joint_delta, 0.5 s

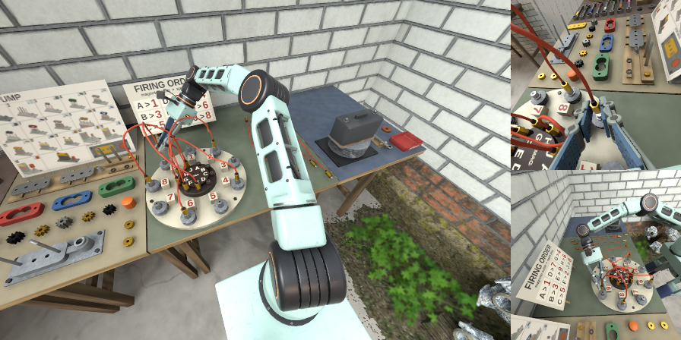R joints 16 62 43 56 11 79 -102, 608 232 118, -27 70 -66, 94 35 -1, 16. Torso joints 307. Base. Camera -9 105 589, 60 -25 -76, -38 -92 0

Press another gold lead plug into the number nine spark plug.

R505505505521506477491484 B500500500
